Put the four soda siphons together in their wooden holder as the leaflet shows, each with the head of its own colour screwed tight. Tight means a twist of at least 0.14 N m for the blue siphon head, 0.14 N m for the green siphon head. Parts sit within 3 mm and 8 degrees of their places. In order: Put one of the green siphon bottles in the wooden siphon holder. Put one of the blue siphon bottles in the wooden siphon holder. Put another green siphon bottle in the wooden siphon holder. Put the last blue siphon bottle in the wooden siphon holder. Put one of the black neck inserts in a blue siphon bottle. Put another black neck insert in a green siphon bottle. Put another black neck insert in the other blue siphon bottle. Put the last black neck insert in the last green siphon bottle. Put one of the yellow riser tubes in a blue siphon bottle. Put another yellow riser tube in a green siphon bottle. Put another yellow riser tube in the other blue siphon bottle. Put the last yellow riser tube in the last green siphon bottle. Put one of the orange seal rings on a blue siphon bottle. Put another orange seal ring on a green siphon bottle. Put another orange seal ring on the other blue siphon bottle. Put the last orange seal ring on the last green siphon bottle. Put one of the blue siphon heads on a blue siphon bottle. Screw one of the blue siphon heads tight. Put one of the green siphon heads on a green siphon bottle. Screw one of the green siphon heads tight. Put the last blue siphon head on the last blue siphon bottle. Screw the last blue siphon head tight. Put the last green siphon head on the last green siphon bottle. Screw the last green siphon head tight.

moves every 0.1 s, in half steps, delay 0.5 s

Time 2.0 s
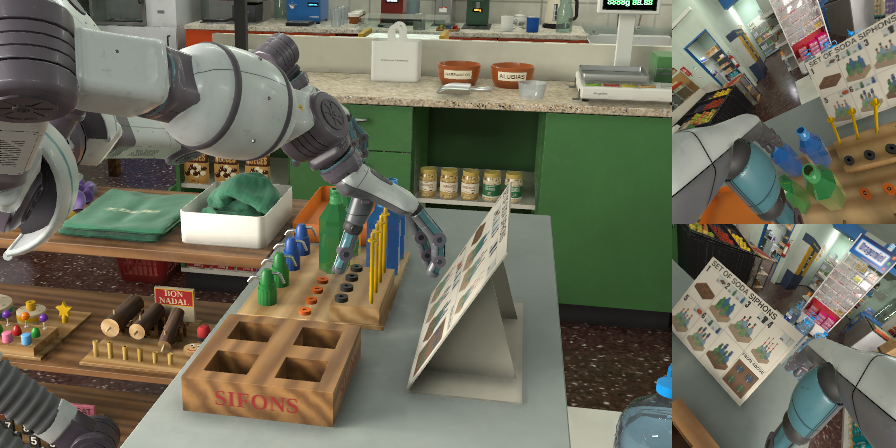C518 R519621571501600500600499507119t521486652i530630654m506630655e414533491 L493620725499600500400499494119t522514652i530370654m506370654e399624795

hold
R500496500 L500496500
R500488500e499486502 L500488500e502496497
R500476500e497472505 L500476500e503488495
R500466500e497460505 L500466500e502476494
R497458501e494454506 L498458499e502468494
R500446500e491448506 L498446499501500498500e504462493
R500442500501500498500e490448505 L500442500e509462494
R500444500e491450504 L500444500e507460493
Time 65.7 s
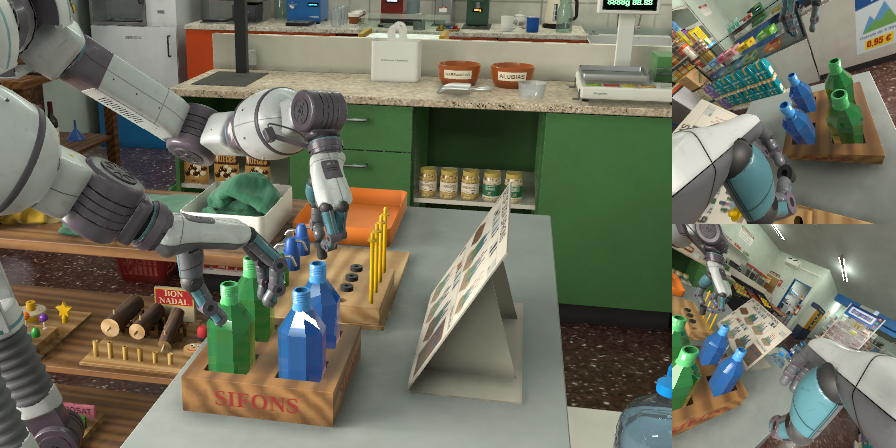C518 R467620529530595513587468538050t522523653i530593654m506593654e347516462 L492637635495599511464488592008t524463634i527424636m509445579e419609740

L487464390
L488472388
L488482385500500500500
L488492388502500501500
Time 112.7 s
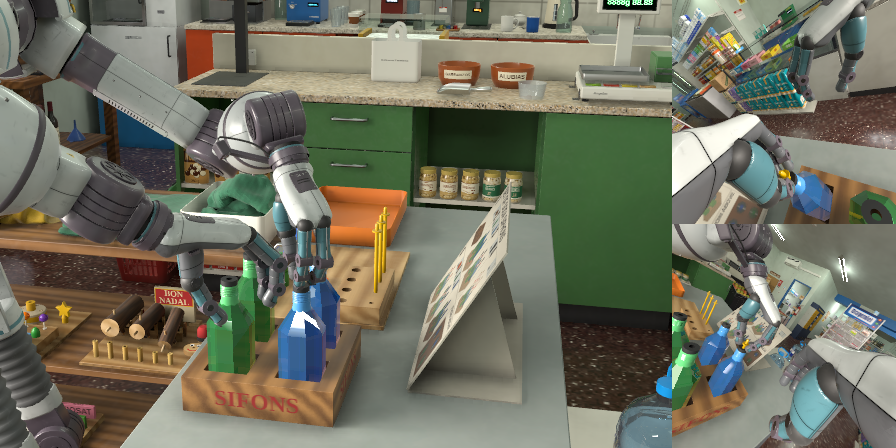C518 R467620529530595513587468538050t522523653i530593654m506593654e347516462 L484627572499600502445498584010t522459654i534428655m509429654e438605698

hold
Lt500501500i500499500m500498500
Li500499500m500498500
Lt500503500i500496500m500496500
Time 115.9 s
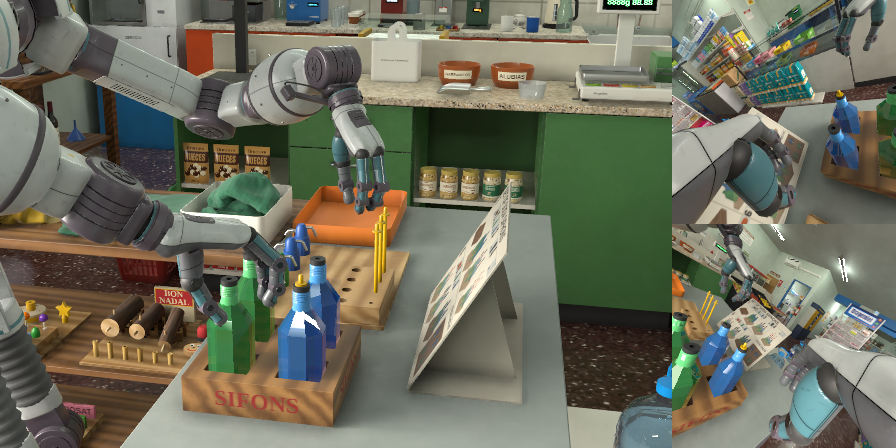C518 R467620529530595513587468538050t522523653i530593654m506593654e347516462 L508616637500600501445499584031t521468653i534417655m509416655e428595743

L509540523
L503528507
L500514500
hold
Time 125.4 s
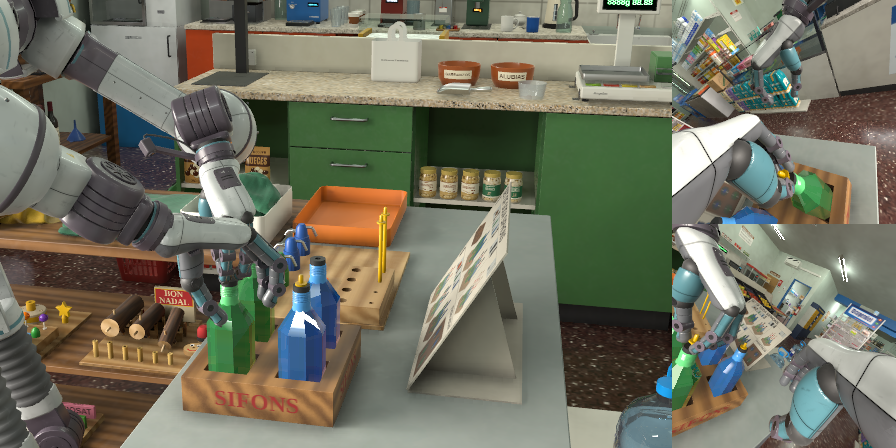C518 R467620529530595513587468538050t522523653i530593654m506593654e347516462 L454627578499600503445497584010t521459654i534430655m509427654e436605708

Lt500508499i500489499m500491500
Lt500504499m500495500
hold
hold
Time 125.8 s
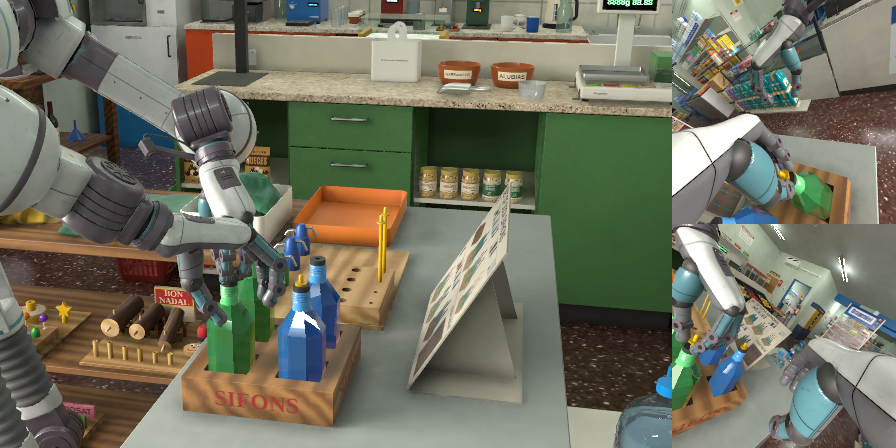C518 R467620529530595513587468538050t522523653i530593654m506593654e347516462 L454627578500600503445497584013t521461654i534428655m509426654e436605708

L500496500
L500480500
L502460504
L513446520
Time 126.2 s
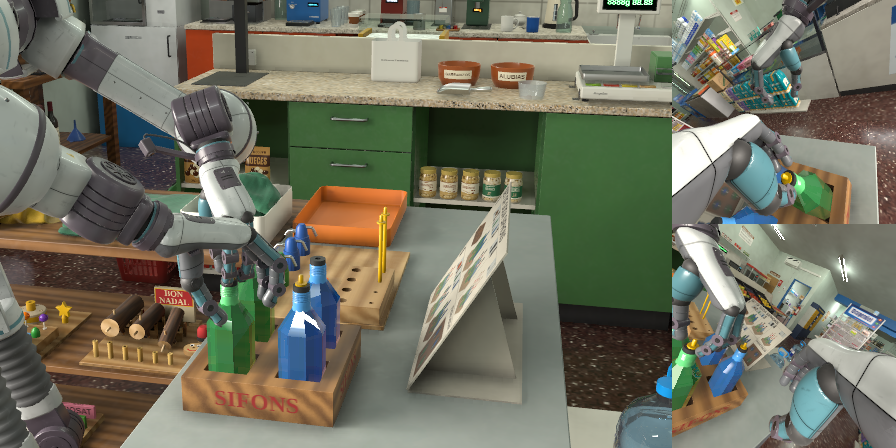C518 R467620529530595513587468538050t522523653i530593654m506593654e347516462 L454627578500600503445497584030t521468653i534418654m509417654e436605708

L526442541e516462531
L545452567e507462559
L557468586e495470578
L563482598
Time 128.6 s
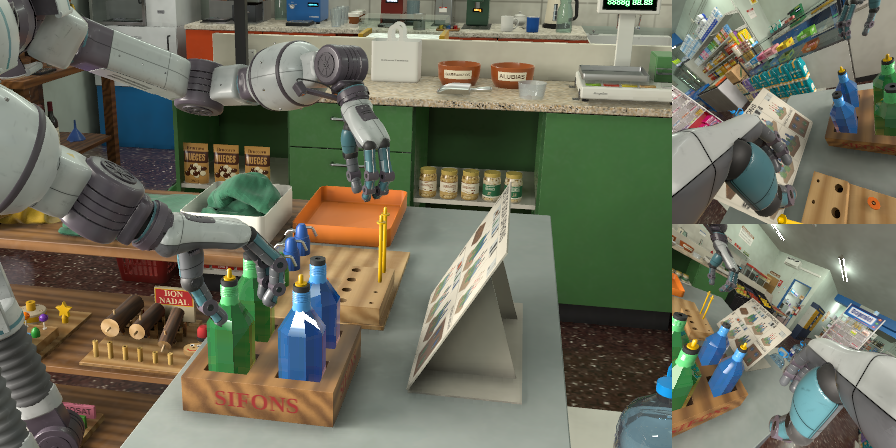C518 R467620529530595513587468538050t522523653i530593654m506593654e347516462 L513619665500600500445500583030t521467653i534416654m509417654e418586762

hold
hold
hold
L500522500
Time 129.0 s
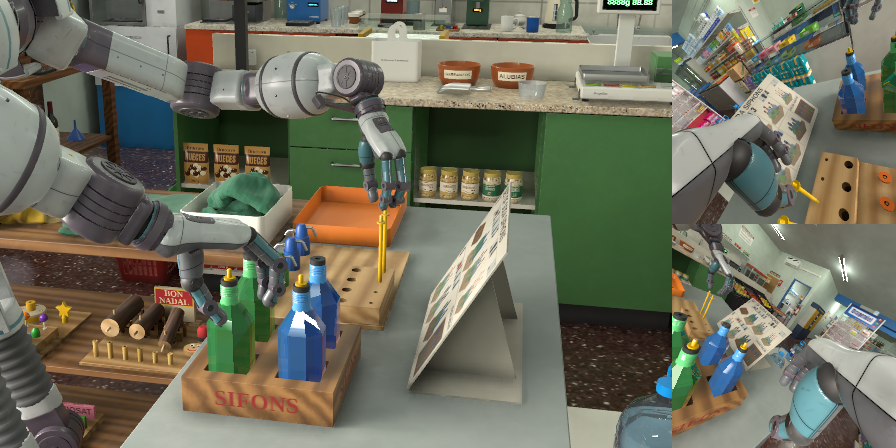C518 R467620529530595513587468538050t522523653i530593654m506593654e347516462 L520628677499600499445501583030t521467653i534416654m509417654e416588762

L500540500
L498548499
L501534498
L501520498
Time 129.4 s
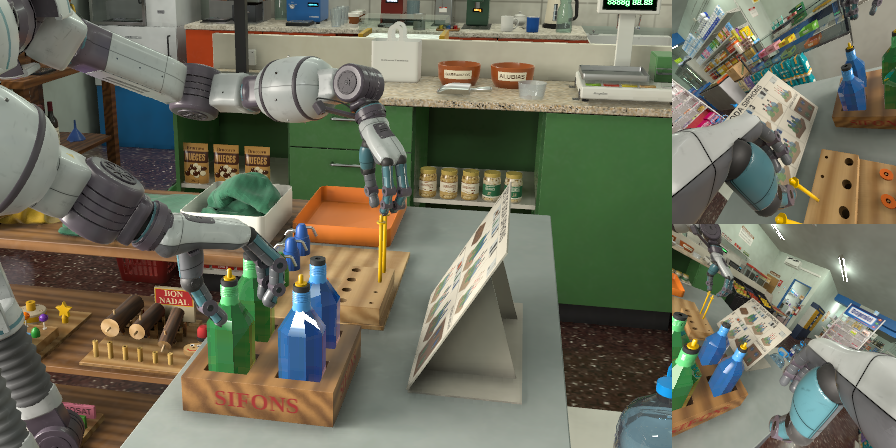C518 R467620529530595513587468538050t522523653i530593654m506593654e347516462 L520630677500600499445501583030t521467653i534416654m509417654e416589762

Le501496503
hold
hold
Lt500499500i499501500m500501500
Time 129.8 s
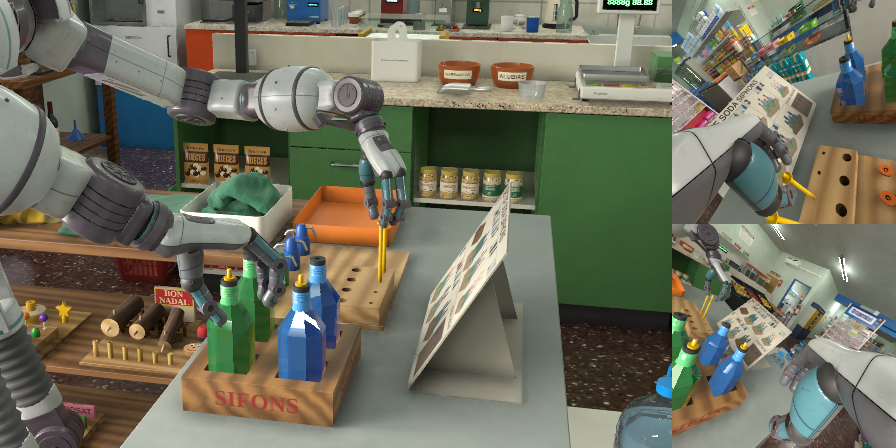C518 R467620529530595513587468538050t522523653i530593654m506593654e347516462 L520638677500600499445500583030t521467653i534416654m509417654e415592761

Lt500496500i499504500m500505500
Li500504500
Lt500496500i500504500m500505500
Li500504500m500505500
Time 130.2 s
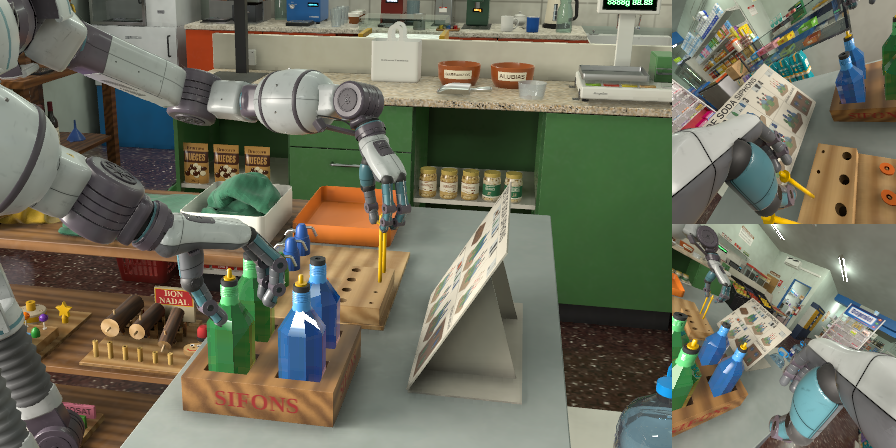C518 R467620529530595513587468538050t522523653i530593654m506593654e347516462 L520639677500600499445500583030t521467653i534416654m509417654e415592761

Lt500497500i500504500m500505500
Lt500497500i500504500m500505500
Lt500497500i500504500m500505500
Lt500497500i500504500m500505500
Lt500502500i500504500m500499500
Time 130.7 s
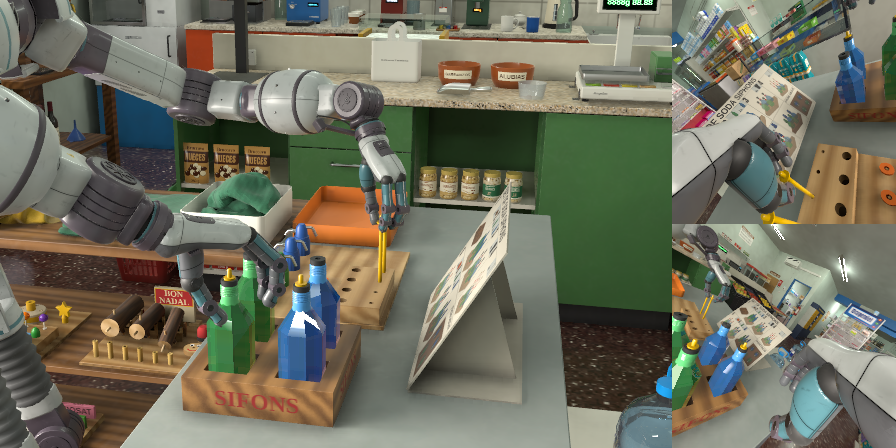C518 R467620529530595513587468538050t522523653i530593654m506593654e347516462 L520639677500600499445501583022t521463653i534421654m509422654e415592761

Li500505500m500499499
Lt500499500i500501500m500502499
Lt501494499m500504499
hold
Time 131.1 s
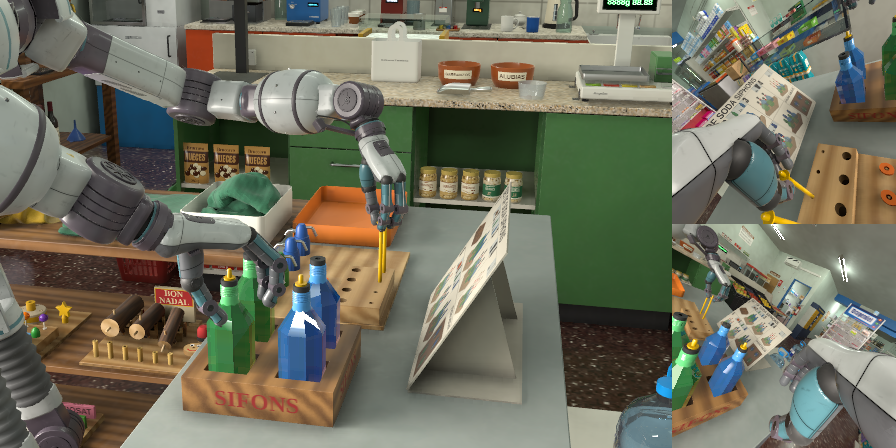C518 R467620529530595513587468538050t522523653i530593654m506593654e347516462 L520639677500600499445501583013t521460653i534426654m509428655e415592761

L500498500
L500482500t500496499i499502499
L500462500
L500444500
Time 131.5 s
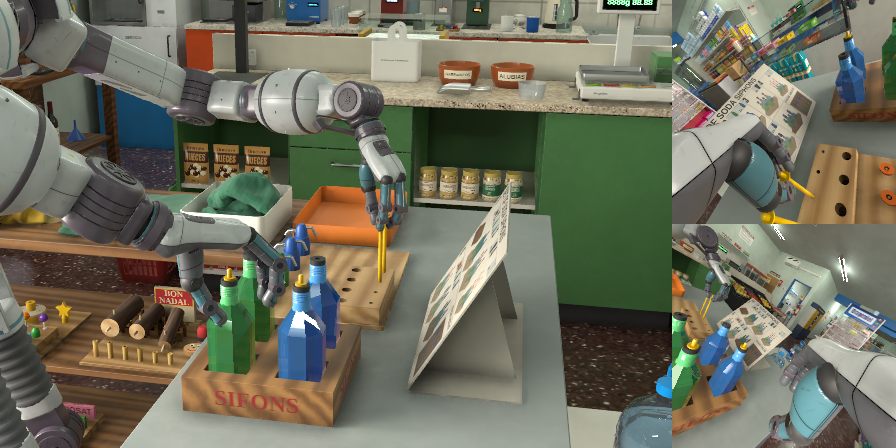C518 R467620529530595513587468538050t522523653i530593654m506593654e347516462 L520639677500600499445501583013t521462653i534430655m509429654e415592761

L498436496
L492424483
L485414464
L478412445
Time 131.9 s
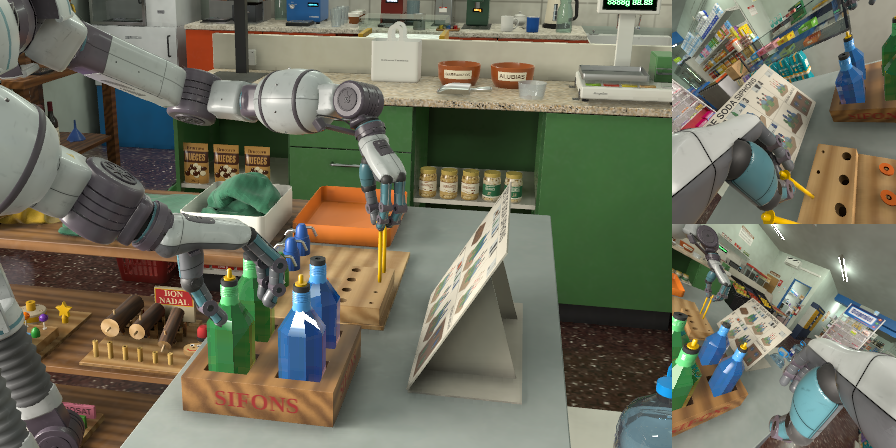C518 R467620529530595513587468538050t522523653i530593654m506593654e347516462 L520638677500600499445500583011t522460653i534428655m510430654e415591762

L473418431
L470422424e532472480
L470424421e534470477
L466426419
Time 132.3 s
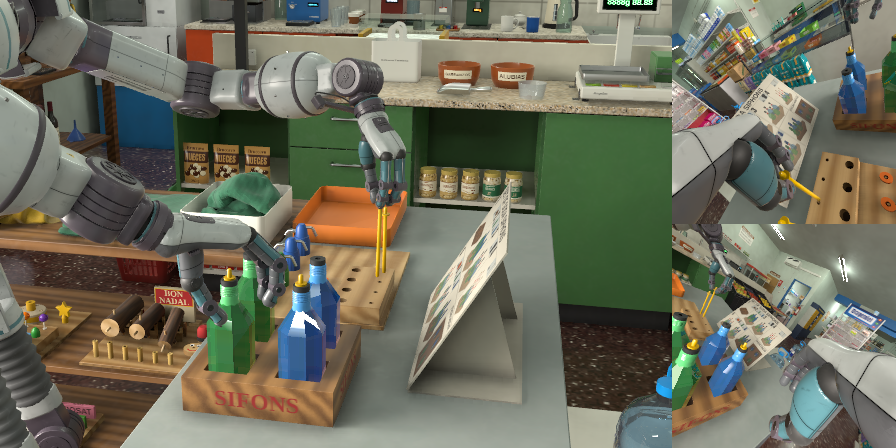C518 R467620529530595513587468538050t522523653i530593654m506593654e347516462 L520625675500600499445501583011t522460653i533428654m510430654e417587763

L466434416
L465438414
L466440409
L462444407498502499500
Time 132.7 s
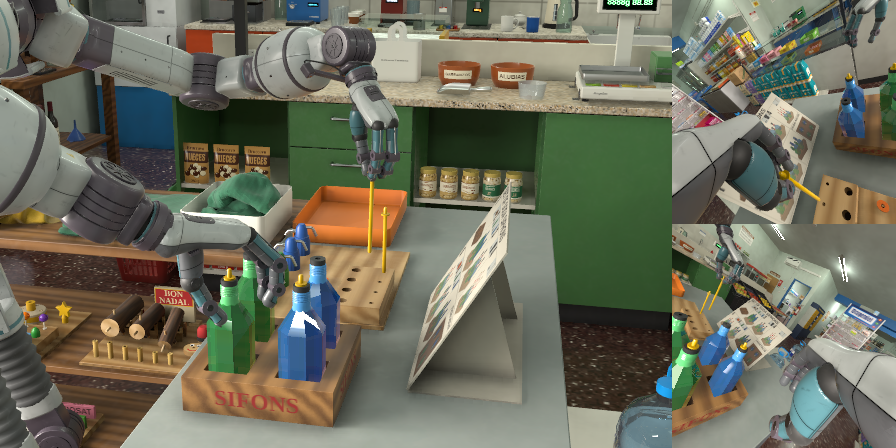C518 R467620529530595513587468538050t522523653i530593654m506593654e347516462 L514607662500600500445500583011t522460653i533428654m510430654e423582760

L462450404
L460458403
L461466401e542480439
L459474400
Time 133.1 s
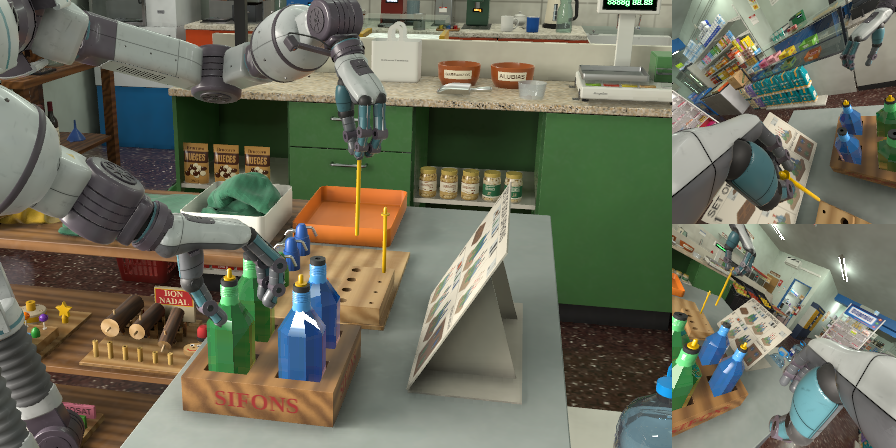C518 R467620529530595513587468538050t522523653i530593654m506593654e347516462 L507593645500600500445500583011t522460653i533428654m510430654e431577753

L461484401
L467504417498500499500
L475526439
L486534470t499497499i500501500
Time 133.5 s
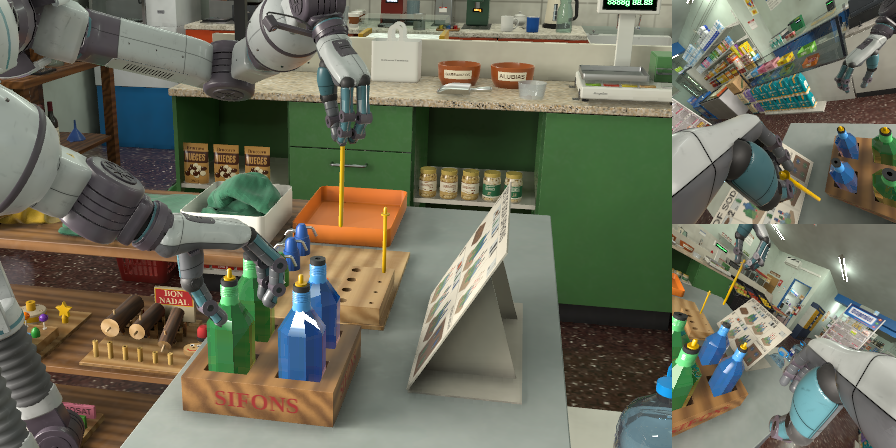C518 R467620529530595512587468538050t522523653i530593654m506593654e347516462 L499582625501600499445501584011t522460653i533428654m510430654e439573741

L495526490
L500516500
hold
hold
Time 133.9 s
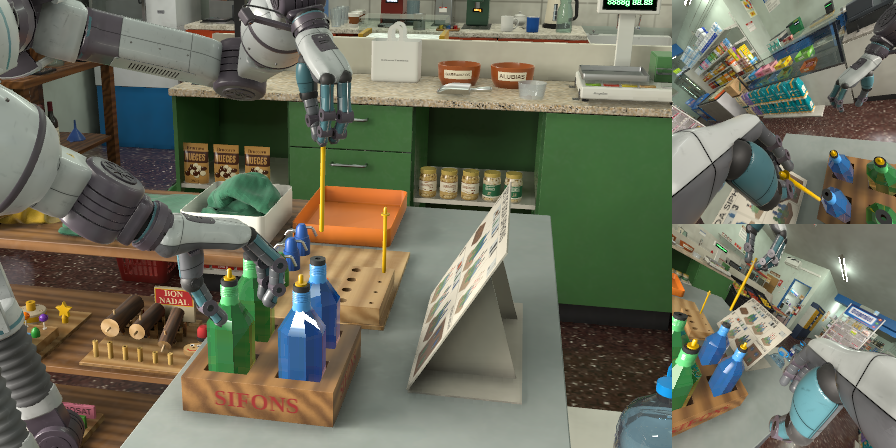C518 R467620529530595512587468538050t522523653i530593654m506593654e347516462 L492579605501600499445501584011t522460653i533428654m510430654e446571728

L500500500
hold
L503506499
L504510498
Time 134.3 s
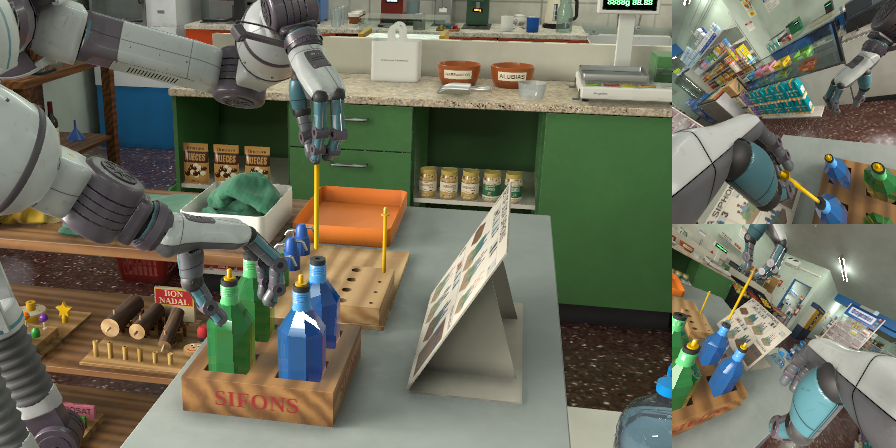C518 R467620529530595513587468538050t522523653i530593654m506593654e347516462 L490585601501600499445501584011t521461653i533428655m510430654e446574725

L504516498
L501516498501500498500
L500518500
L500518500
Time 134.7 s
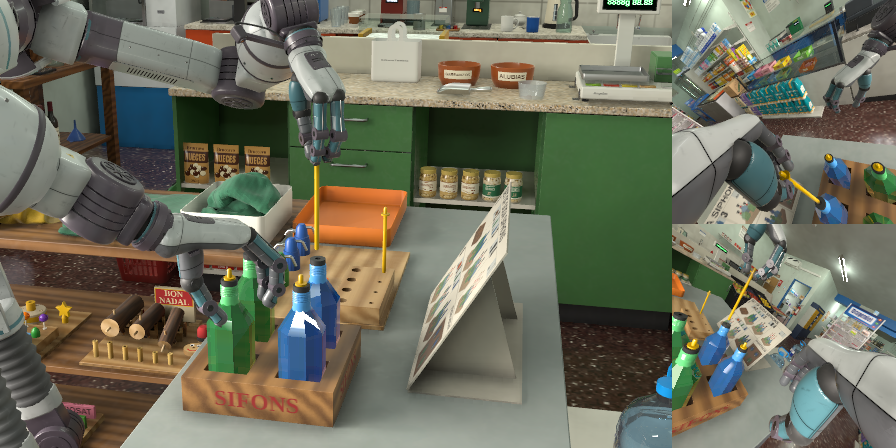C518 R467620529530595513587468538050t522523653i530593654m506593654e347516462 L490585601501600499445502584011t521461653i533428655m510430654e446575725

L500520500
L500518500
L500512500
hold
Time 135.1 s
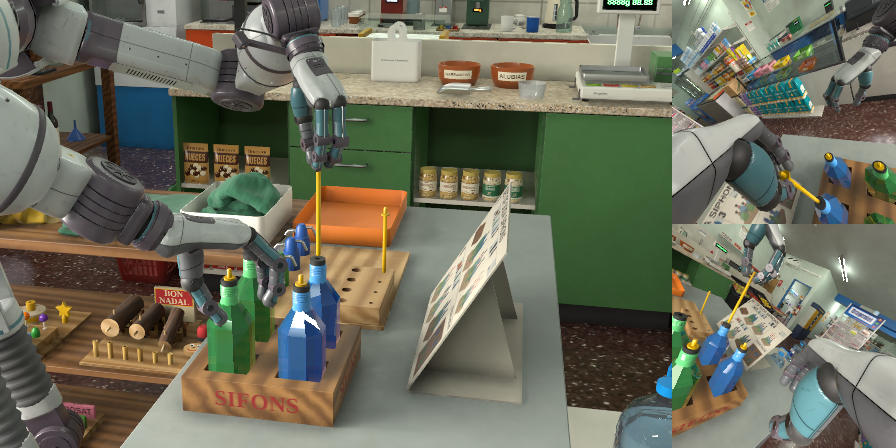C518 R467620529530595513587468538050t522523653i530593654m506593654e347516462 L490588601501600499445502584011t521461653i533428655m510430654e446576725

hold
hold
L499518502
L498540503
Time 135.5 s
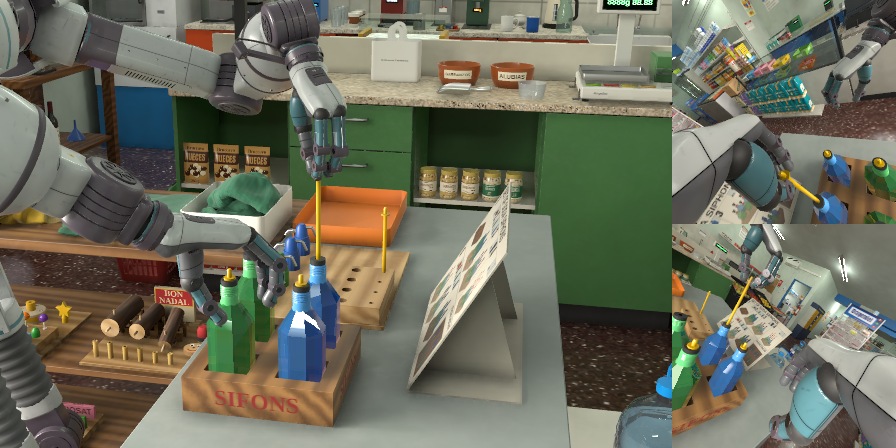C518 R467620529530595513587468538050t522523653i530593654m506593654e347516462 L490592601502600499445502584011t521461653i533428655m510430654e445578725

L498566503498500499500
L500578500e478538512
L500590500
L502592501
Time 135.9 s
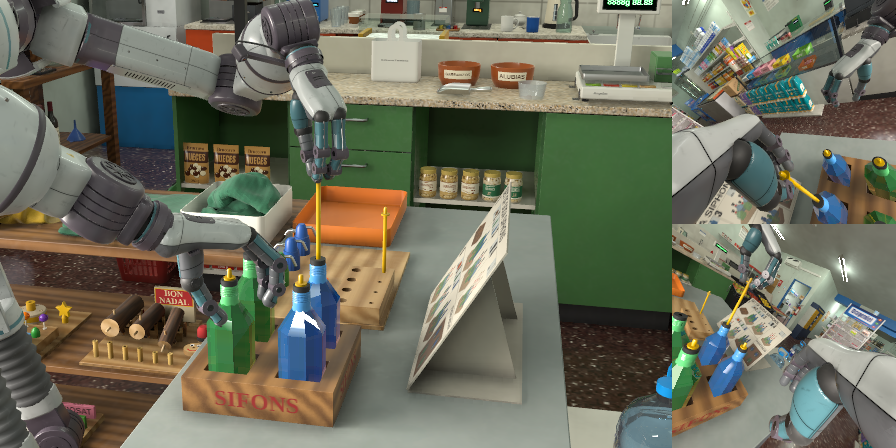C518 R467620529530595513587468538050t522523653i530593654m506593654e347516462 L490592601502600499445502584011t521461653i533428655m510430654e445579726

L502590501
L500580500
L500558500
L499538502
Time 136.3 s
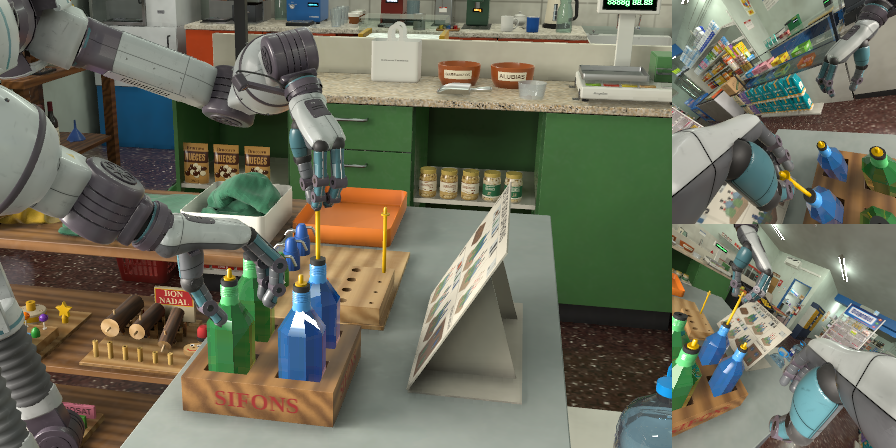C518 R467620529530595513587468538050t522523653i530593654m506593654e347516462 L490607601502600498445502584011t521461653i533428655m510430654e441585727

L500518500
hold
hold
Lt500497500
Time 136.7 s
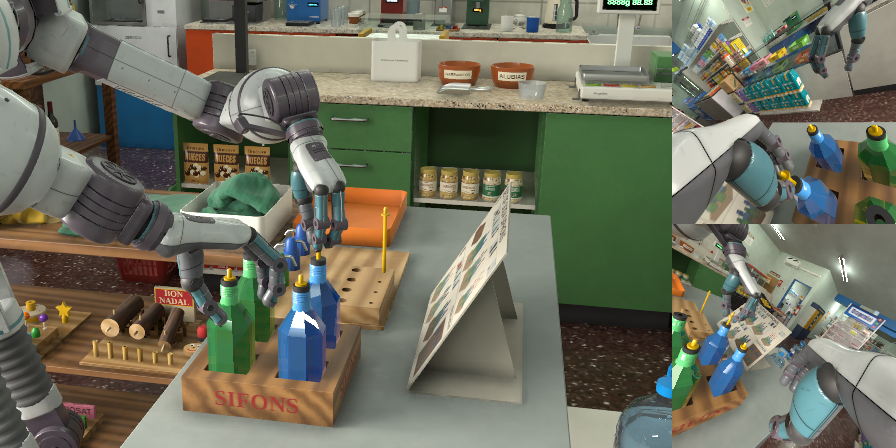C518 R467620529530595513587468538050t522523653i530593654m506593654e347516462 L490624601502600498445502584011t521461653i533428655m510430654e436594728

Lt500499500i500501500m500501500
Lt500500499i500499500m500499500
Lt500501500
Lt500501500i500498500m500498500
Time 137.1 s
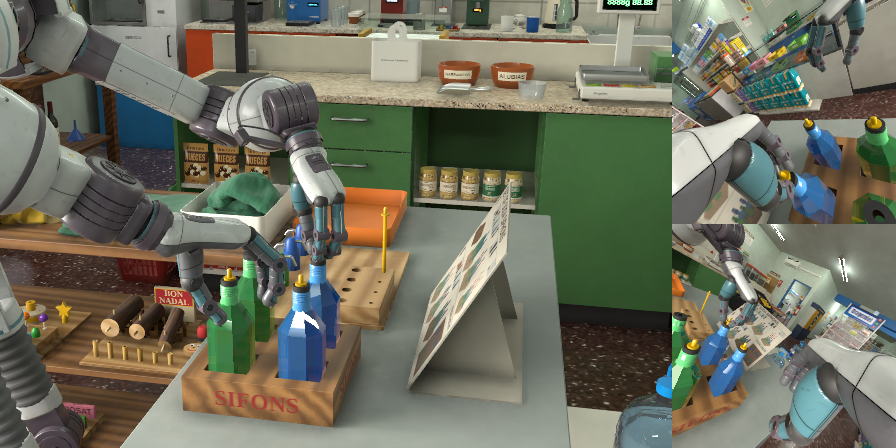C518 R467620529530595513587468538050t522523653i530593654m506593654e347516462 L490627601502600498445503584011t521461653i533428655m509430654e435596728

L500500500t500501500i500498500m500498500
Lt500503500i500496500m500496500
Lt500506500i500492500m500490500
Lt500506500i500491500m500489500
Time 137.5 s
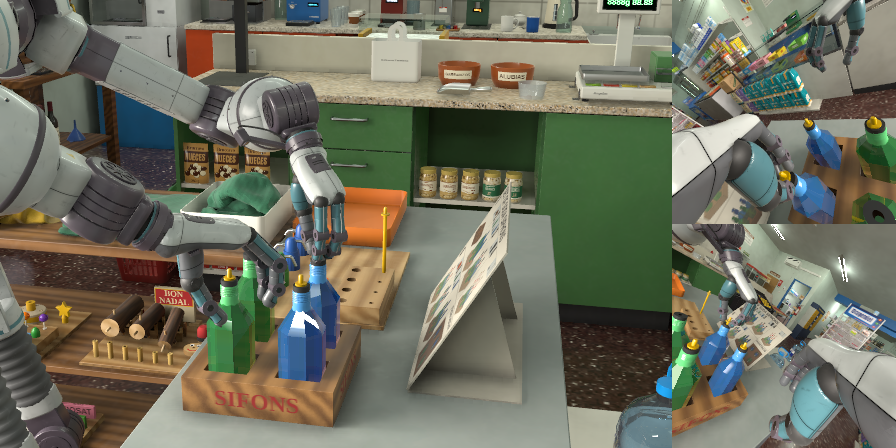C518 R467620529530595513587468538050t522523653i530593654m506593654e347516462 L490627601502600498445503584013t521462653i533428655m509430654e435596728

Lt500503500
Lt501500500m500497501
Lt501499500
L500496500
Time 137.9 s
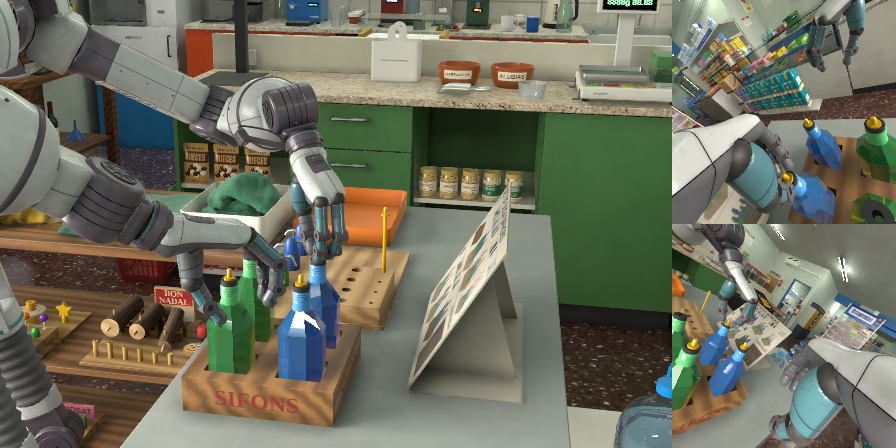C518 R467620529530595513587468538050t522523653i530593654m506593654e347516462 L490628601502600498445503584019t521464653i533424655m509426654e435596728

L500480500t500499500
L501460503
L508444521
L516440546e507460533
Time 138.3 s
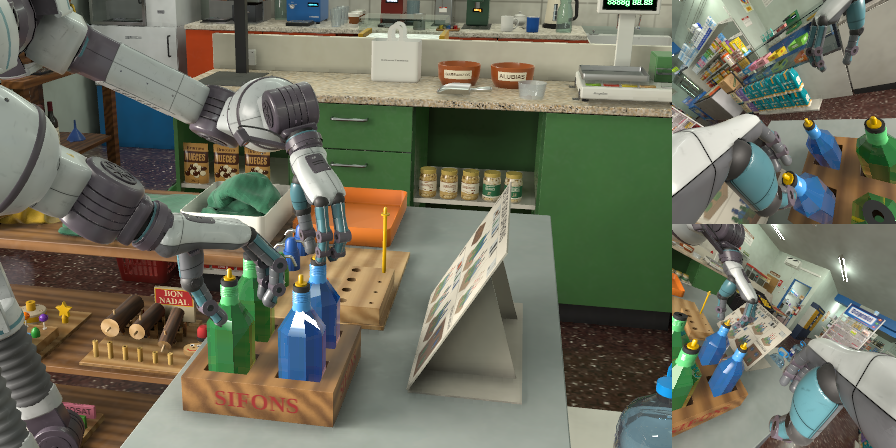C518 R467620529530595513587468538050t522523653i530593654m506593654e347516462 L490628601502600498445503584031t521468653i533417655m509417654e435596728

L528454575
L536472599501498503500
L540488611
L541490610502500501500
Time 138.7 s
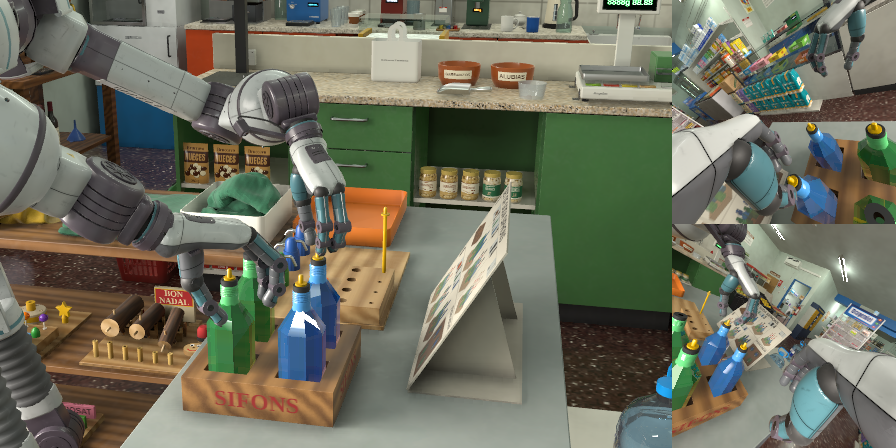C518 R467620529530595513587468538050t522523653i530593654m506593654e347516462 L490622602502600498445503584030t521467653i533417655m509417655e436595729

L540496609
L541500607
L541506610
L540508609501500503500e467482552
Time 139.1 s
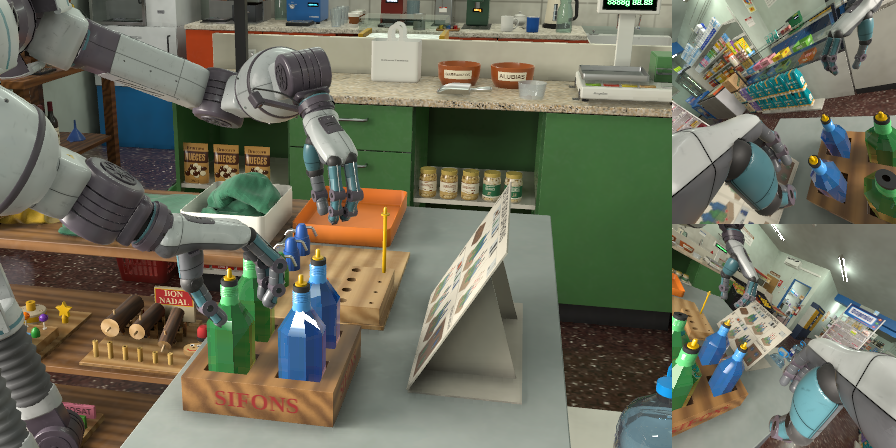C518 R467620529530595513587468538050t522523653i530593654m506593654e347516462 L496614618502600499445502583030t521467653i533417655m509417655e434588739

L539512610e468482546
L540514609e470486540
L541522607e470492536
L539526606
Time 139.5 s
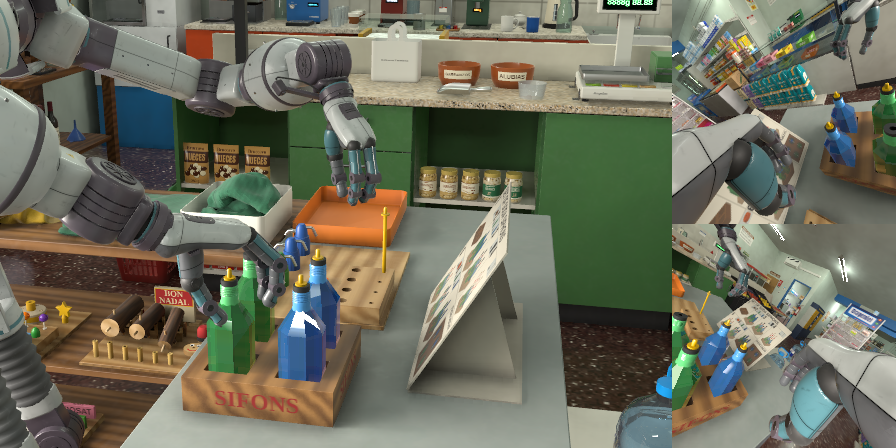C518 R467620529530595513587468538050t522523653i530593654m506593654e347516462 L505613641502600499445502584030t521467653i533417655m509417655e427585752

L539526606
L536532599502500501500
L529542580
L521548556
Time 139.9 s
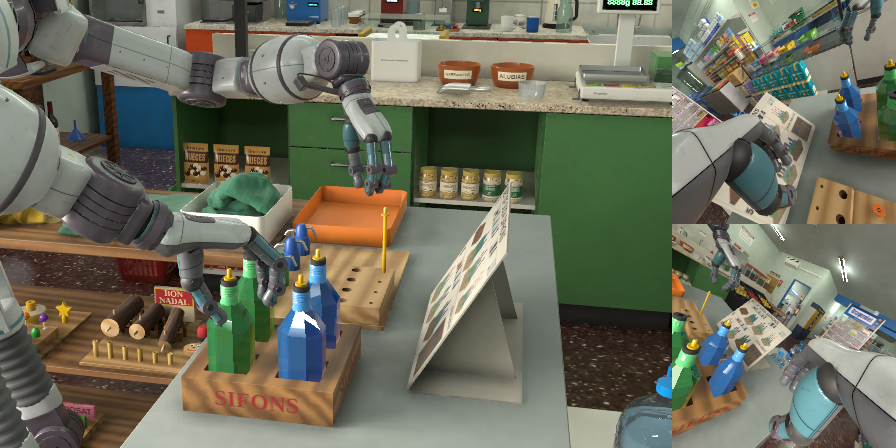C518 R467620529530595513587468538050t522523653i530593654m506593654e346516462 L513616664501600499445501584030t521467653i533417655m509417655e420582762

L512544529
L505530510
L500516500
hold
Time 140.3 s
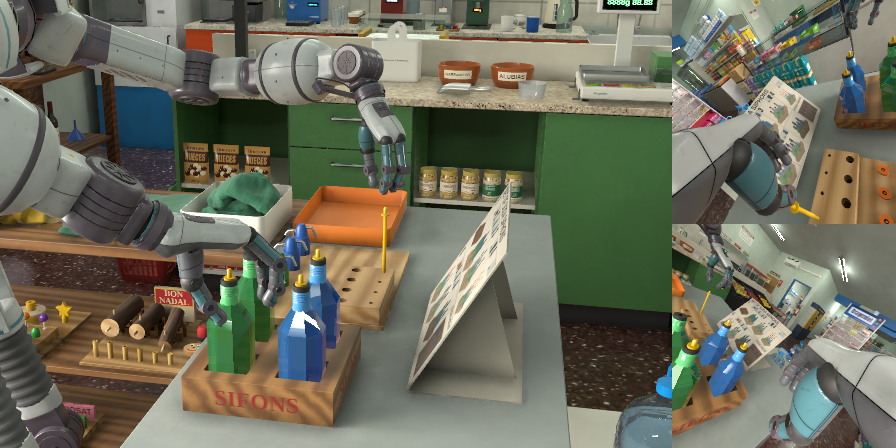C518 R467620529530595513587468538050t522523653i530593654m506593654e347516462 L521622685500600499445501584030t521467653i533417655m509417655e415581767

hold
hold
L500522500
L501542498
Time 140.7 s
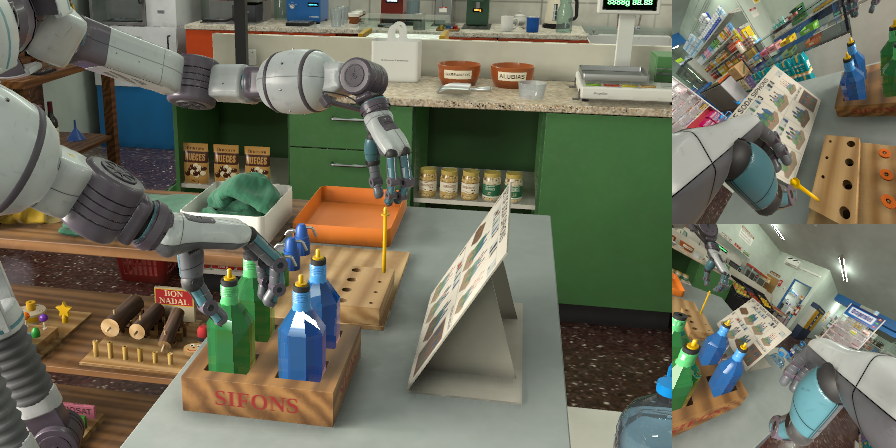C518 R467620529530595513587468538050t522523653i530593654m506593654e347516462 L523630691500600499445501584030t521467653i533417655m509417655e413584767

L501548498
L502534501e498506499
L499518502
hold
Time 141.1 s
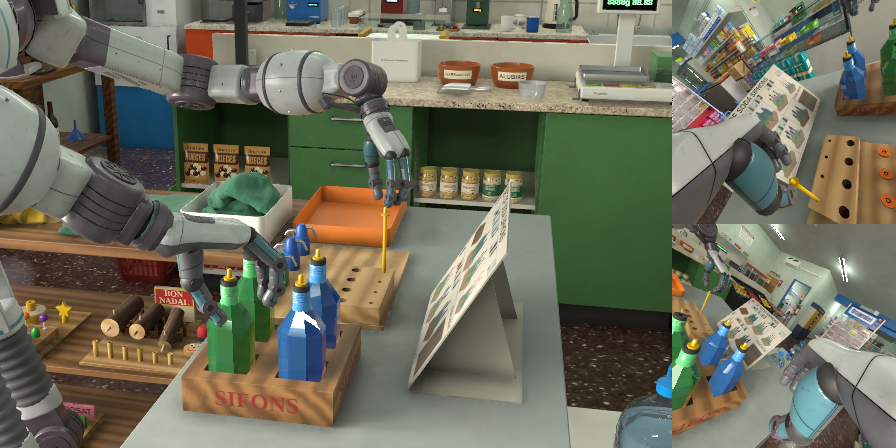C518 R467620529530595513587468538050t522523653i530593654m506593654e347516462 L523630691500600500445501584030t521467653i533417655m509417655e413584767

L500500500
hold
Lt500499500i500502500m500502500
Lt500495500i500505500m500506500
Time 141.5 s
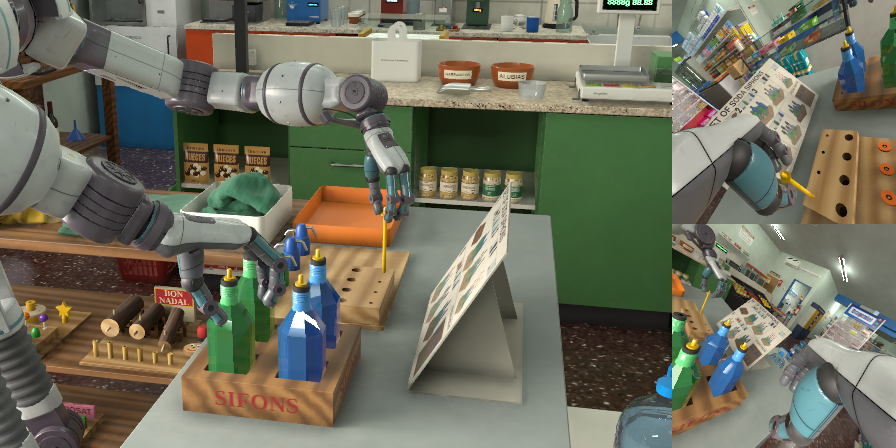C518 R467620529530595513587468538050t522523653i530593654m506593654e347516462 L523639691500600500445500584030t521467653i533417655m509417655e413587766

Li500505500
Lt500496500i500505500m500506500
Lt500496500i500505500m500506500
Li500505500m500506500
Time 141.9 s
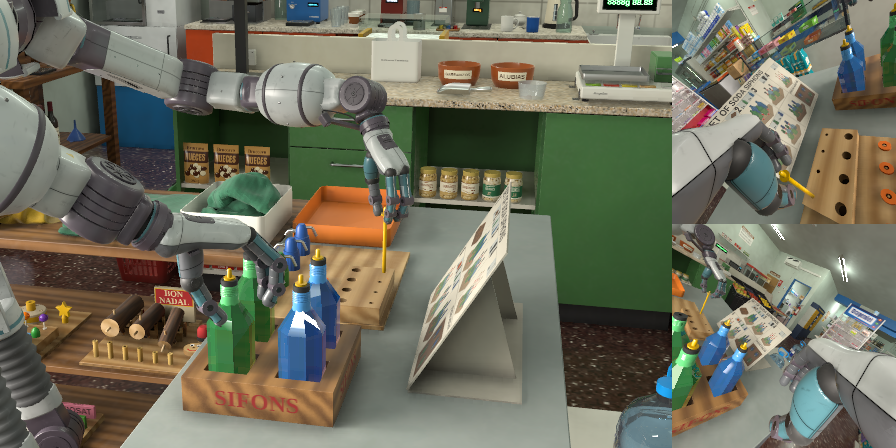C518 R467620529530595513587468538050t522523653i530593654m506593654e347516462 L523639691500600500445500584030t521467653i533417655m509417655e412587766

Lt500496500i500506500m500506500
Lt500496500i500506500m500506500
Lt500501500i500504500m500501499
Lt500496499i500501499m499502498
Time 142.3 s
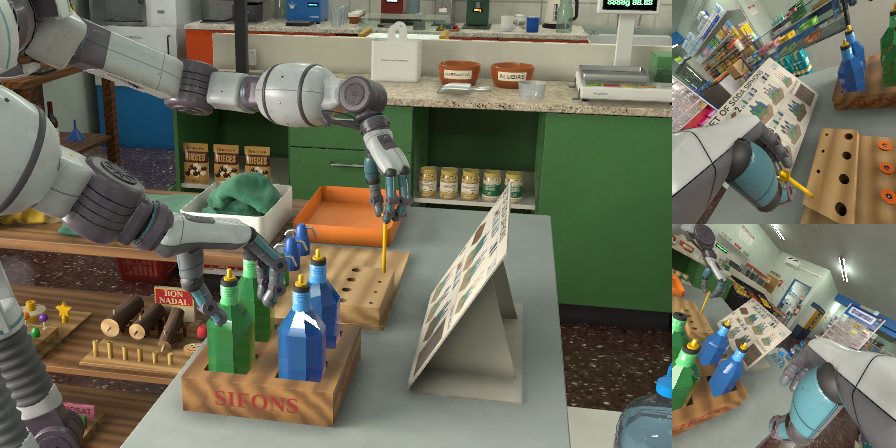C518 R467620529530595513587468538050t522523653i530593654m506593654e347516462 L523639691500600500445500584018t522462653i533423655m509424655e412587766

L500498500
L500482500t500493498i500501499m500503499
L500464500t500494499i499503500
L500446500t500495499i499503499
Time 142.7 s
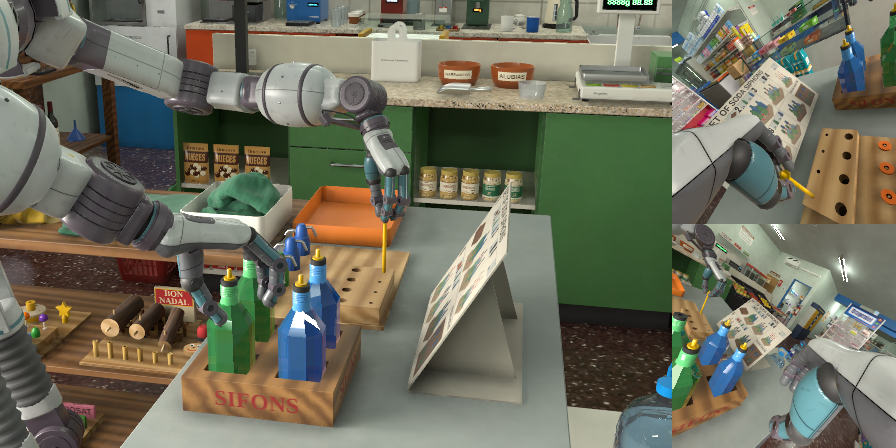C518 R467620529530595513587468538050t522523653i530593654m506593654e347516462 L523639691500600500445501584011t522461654i534429655m510430656e412587766

L498438496
L487424482
L475418465
L463416450
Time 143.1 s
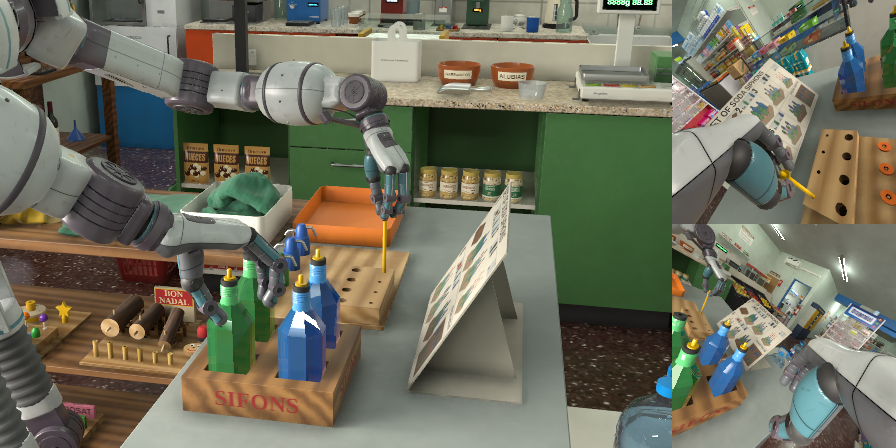C518 R467620529530595513587468538050t522523653i530593654m506593654e347516462 L523637691500600500445500583010t522459653i534428655m509430655e413587767

L455422440
L449426434e511474505
L449428432e514472500
L447432431
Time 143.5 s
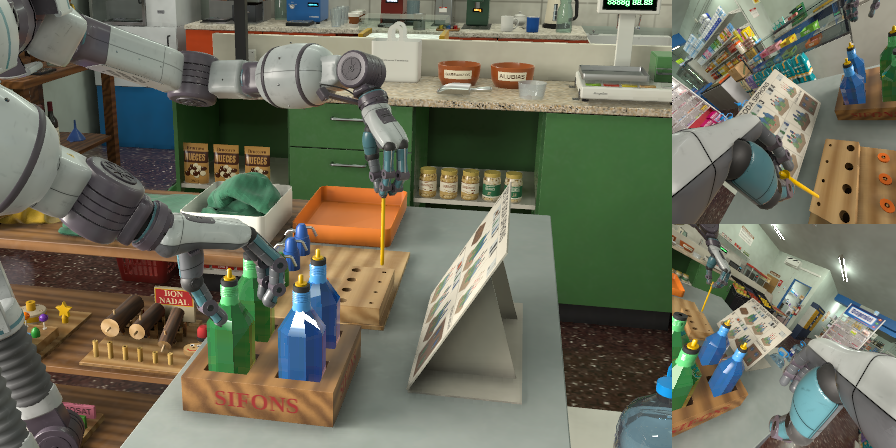C518 R467620529530595513587468538050t522523653i530593654m506593654e347516462 L521623688500600500445501584010t521460653i534429655m510430655e414582768

L448434426
L444440424
L443442423
L441446422500500500500
